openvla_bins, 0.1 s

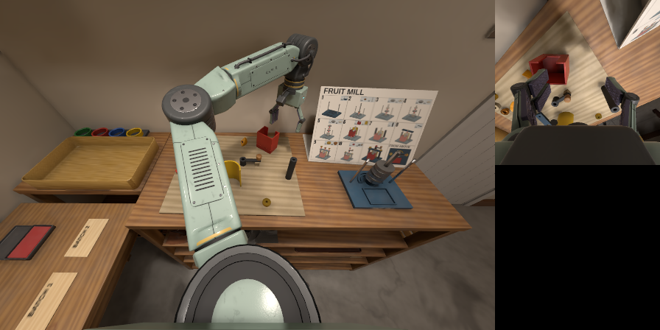R 149 -159 647, 0 66 75, 78 46 -41, 95. Base. Head 0 49. Camera 1338, 0 -66 -75

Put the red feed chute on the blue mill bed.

115 127 136 128 128 128 202 128 128 128 128 128
